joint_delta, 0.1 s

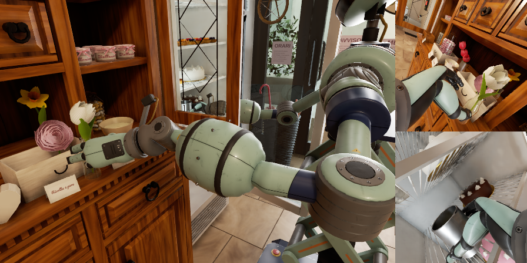R joints 46 5 -29 57 -32 -36 136, 835 -137 882, 83 47 -31, 49 -87 0, 96, tips 15 -12 123, 21 106 124, 4 106 126, -12 107 122. L joints -47 74 52 106 36 -36 121, 538 622 1039, 86 -27 -43, -31 -95 -1, 58, tips 15 -10 125, 24 -83 125, 6 -83 125, -10 -40 66. Torso joints 354. Camera 22 911 1296, 54 -75 -38, -82 -57 -3

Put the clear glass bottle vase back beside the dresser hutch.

R451536504604537463462499t500500500i500500500m500500500r500500500 L500500500500500500500499t500500500i500500500m500500500r500500500
